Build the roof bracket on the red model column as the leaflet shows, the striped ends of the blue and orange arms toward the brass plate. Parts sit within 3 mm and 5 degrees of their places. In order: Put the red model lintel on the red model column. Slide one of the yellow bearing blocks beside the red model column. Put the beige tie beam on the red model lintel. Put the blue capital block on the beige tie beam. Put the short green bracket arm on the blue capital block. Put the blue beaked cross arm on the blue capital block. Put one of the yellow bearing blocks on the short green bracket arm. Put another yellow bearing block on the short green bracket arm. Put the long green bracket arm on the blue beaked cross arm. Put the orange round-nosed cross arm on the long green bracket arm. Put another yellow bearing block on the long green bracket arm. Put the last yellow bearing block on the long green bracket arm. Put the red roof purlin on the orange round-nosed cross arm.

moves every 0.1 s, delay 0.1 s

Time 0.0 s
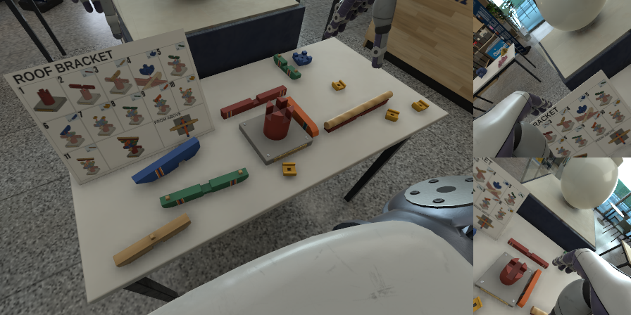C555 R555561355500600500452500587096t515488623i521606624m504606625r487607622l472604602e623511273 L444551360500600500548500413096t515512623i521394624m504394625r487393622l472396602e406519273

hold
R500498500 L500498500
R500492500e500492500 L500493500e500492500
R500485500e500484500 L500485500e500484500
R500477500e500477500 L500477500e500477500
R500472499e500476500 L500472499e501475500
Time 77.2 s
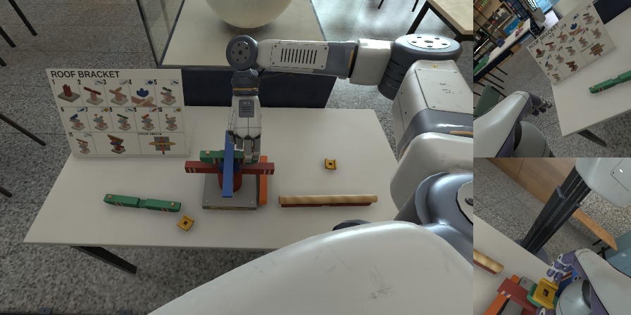C555 R511621343504600499498499400048t515515625i524578625m506578626r490540565l478539559e580564342 L380601272500600500516500401096t515512623i521394624m504394625r487393622l472396602e378553165

R529487508500518500500t500498500
R535497509500520501500
R538506510500521501500
R538511510500521500500
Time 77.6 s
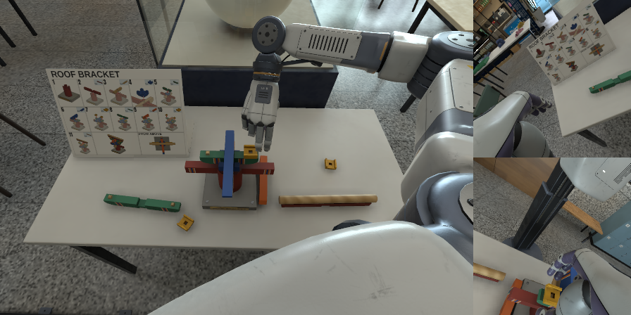C555 R521615346503600499476499403052t515513624i524580625m506580625r490540566l478539559e593561336 L380601272500600500516500401096t515512623i521394624m504394625r487393622l472396602e378553165

R537514511500521500500
R537516510501521500500
R536517510501521500500
R536518510501521500500
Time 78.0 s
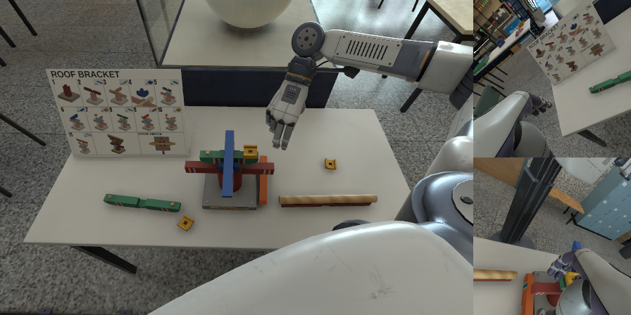C555 R535620351502600498450499414052t515513625i524580625m506580625r490540566l478539559e606560326 L380601272500600500516500401096t515512623i521394624m504394625r487393622l472396602e378553165

R535519510500521501500
R535520510501521501500
R534521509501521500500
R534522509501522500500
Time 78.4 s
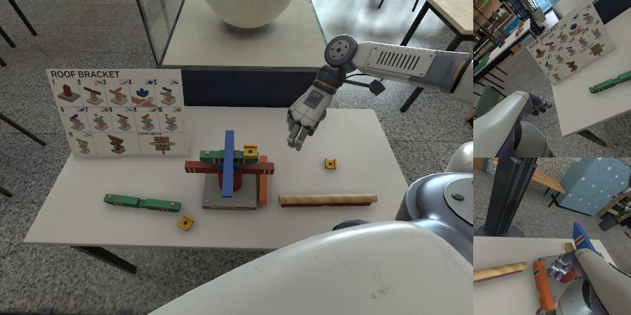C555 R549628355501600498427499431052t515513625i524580625m506580625r490540566l478539559e615558317 L380601272500600500516500401096t515512623i521394624m504394625r487393622l472396602e378553165

R533523509500521500500
R533523509501521500500
R532524509501521500500
R531525508501521500500
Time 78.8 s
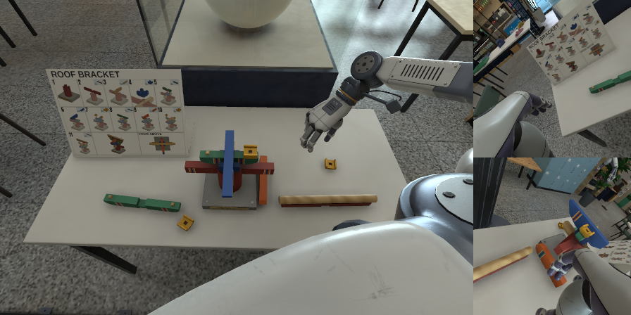C555 R562637358501600498411500455052t515513625i524580625m506580625r490540566l478539559e620556311 L380601272500600500516500401096t515512623i521394624m504394625r487393622l472396602e378553165

R530526508501521500500
R529528508501521500500
R527529508501521500500
R525531507501521500500
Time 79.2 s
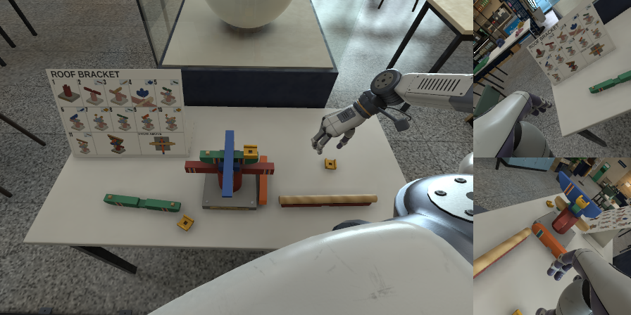C555 R574647362500600499402500483052t515513625i524580625m506580625r490540566l478539559e622555307 L380601272500600500516500401096t515512623i521394624m504394625r487393622l472396602e378553165

R521532505501519500500
R515533504501516499500
R509529502500511499500
R504521501500507500500
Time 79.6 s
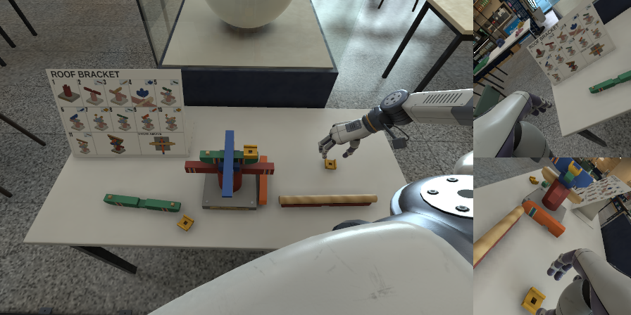C555 R582659364500600500400500508052t515513625i524580625m506580625r490540566l478539559e622557308 L380601272500600500516500401096t515512623i521394624m504394625r487393622l472396602e378553165

R502512501
hold
R500501500
hold
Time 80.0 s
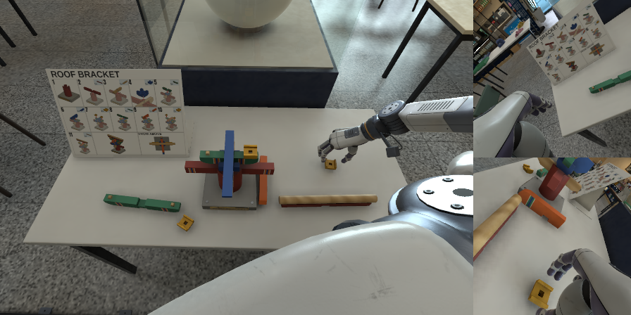C555 R583665365500600500401500515052t515513625i524580625m506580625r490540566l478539559e620559310 L380601272500600500516500401096t515512623i521394624m504394625r487393622l472396602e378553165

hold
R500503500
R500506500
R499512500
R499515500
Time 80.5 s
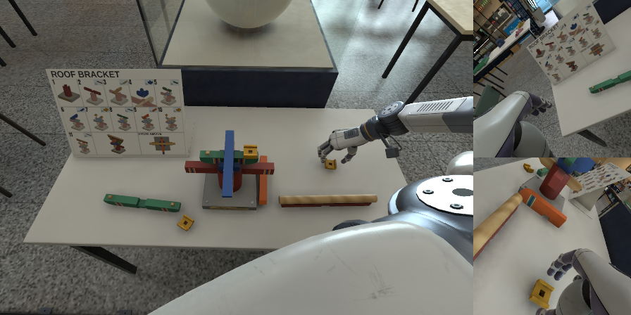C555 R583666365500600500401500514052t515513625i524580625m506580625r490540566l478539559e620560310 L380601272500600500516500401096t515512623i521394624m504394625r487393622l472396602e378553165

R499515500501499500500
R501510500
R500505500
hold
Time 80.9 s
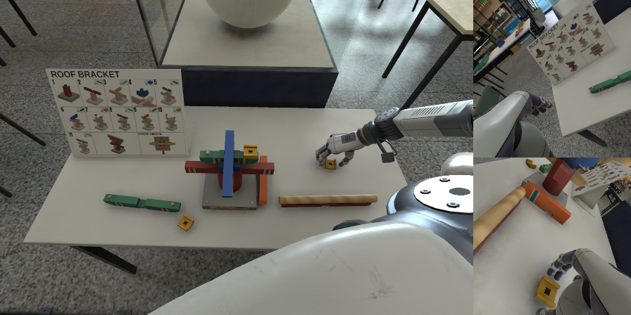C555 R583671365500600501401500514052t515513625i524580625m506580625r490540566l478539559e618563312 L380601272500600500516500401096t515512623i521394624m504394625r487393622l472396602e378553165

hold
Rt500507500i500494500m500494500
Rt500513500i500488500m500488500
Rt500505500i500495500m500495500
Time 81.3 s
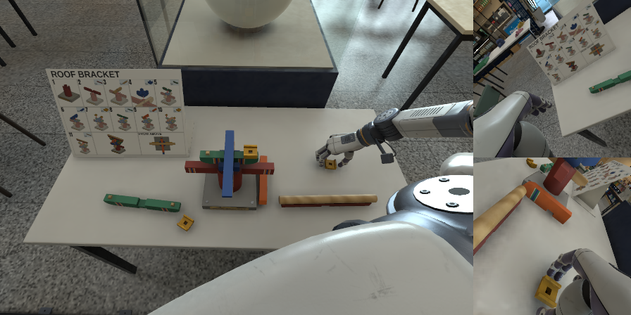C555 R583672365500600501401500514045t515516625i524576625m506577625r490540566l478539559e618563312 L380601272500600500516500401096t515512623i521394624m504394625r487393622l472396602e378553165

Rt500506499i500498499m500498499r500500499
Rt501511498i500495499m500496499r500500497l501500498
Rt501518496i499491499m500491498
R500499500i499491499r500500497l501500497
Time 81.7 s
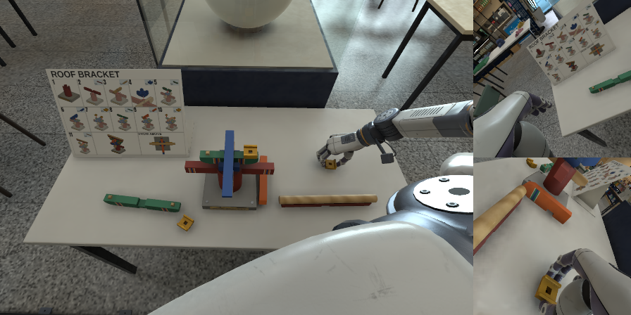C555 R583672365500600501401500514032t515524624i524571625m506572625r490540564l479539558e618563312 L380601272500600500516500401096t515512623i521394624m504394625r487393622l472396602e378553165

R500495500t501516496i499491498m500491498r500500497
R500488500500501500500i499491498r500500497l500500498
R499475500500504500500r500500497l500500498
R496463499500507500500r500500497l500501498
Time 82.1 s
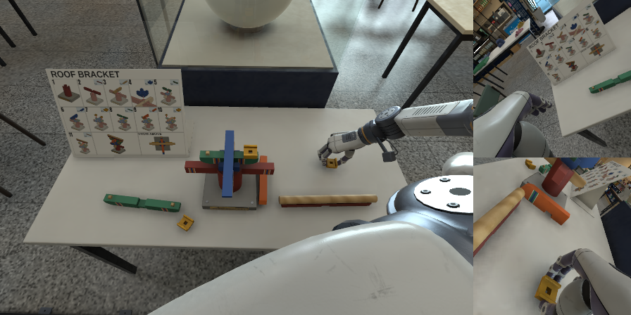C555 R583669365500600501401500515031t515524624i524570625m506571625r490540561l479539555e619562311 L380601272500600500516500401096t515512623i521394624m504394625r487393622l472396602e378553165

R492451499500512500500
R488446497499515500500r500501498l500501498
R481446496500517500500
R474448495500518500500
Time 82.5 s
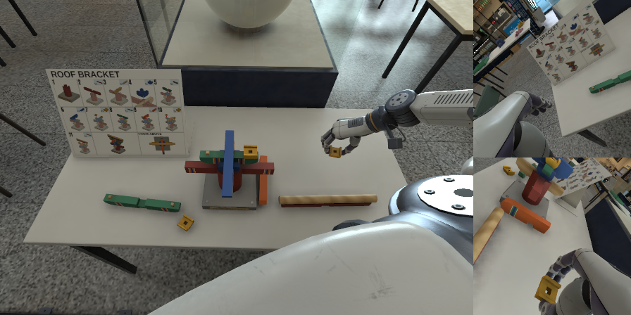C555 R580650364501600500405500531031t515524624i524570625m506570625r490540558l479541553e625552303 L380601272500600500516500401096t515512623i521394624m504394625r487393622l472396602e378553165

R467452493500519500500r500501499l500501498
R462456493499519501500
R461464492499518501500
R461470493499516501500r499501499
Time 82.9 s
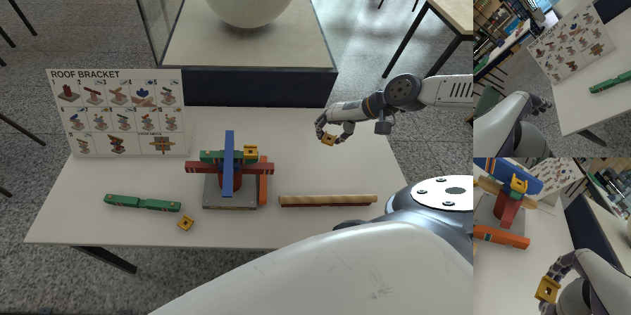C555 R567632361501600500415500553031t515524624i524570625m506570625r490541557l478542551e628541294 L380601272500600500516500401096t515512623i521394624m504394625r487393622l472396602e378553165

R461475493500515500500
R460479492500514500500e498501506
R460481492500515501500e500514507
R456482492500516501500e499527513
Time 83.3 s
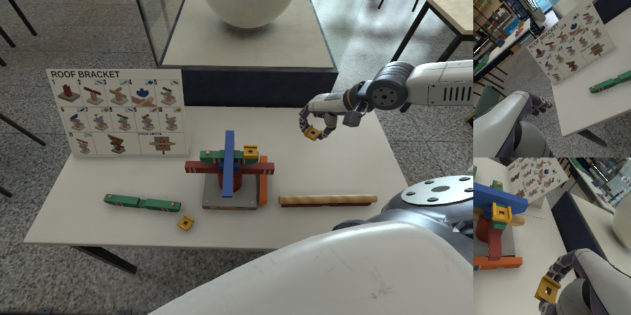C555 R552623358501600500427501568031t515524624i524570625m506570625r490542556l478542551e626535296 L380601272500600500516500401096t515512623i521394624m504394625r487393622l472396602e378553165

R450482492500518500500
R445484490500519500500
R442485491500519500500
R443489490500519500500
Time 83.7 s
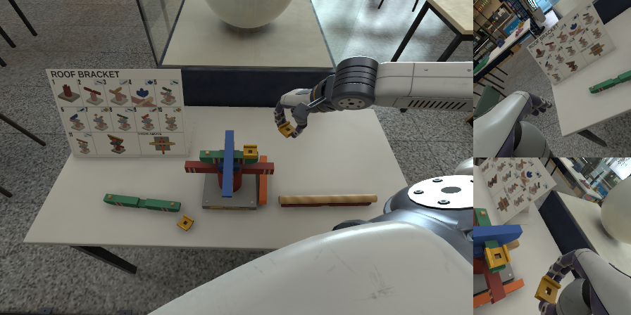C555 R532616354500600500445500584031t515524624i524570625m506570625r490542556l478542551e624549304 L380601272500600500516500401096t515512623i521394624m504394625r487393622l472396602e378553165

R442491489500519500500
R442494489500520500500
R441496489500519500500
R441500488500519499500e411545542
